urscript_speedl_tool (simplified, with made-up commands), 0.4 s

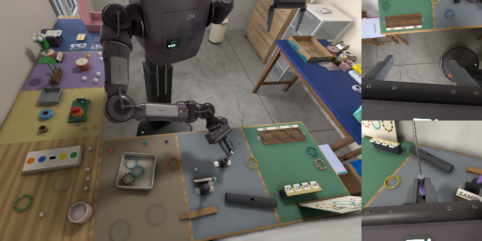R 270 669 303, 55 47 -69, -78 0 -63, 11. L 470 338 741, 7 90 -42, -100 8 -1, 110. Base. Camera 794, 7 82 56, 100 -8 0

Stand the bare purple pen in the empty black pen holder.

right: speedl(in_tool([-0.001, 0.005, -0.002, 0.00, 0.00, 0.00]), a=5)
right: rq_move(255)
left: speedl(in_tool([0.000, 0.000, 0.000, 0.00, 0.00, 0.00]), a=5)
left: rq_move(0)
set_base([0.000, 0.000, 0.000])
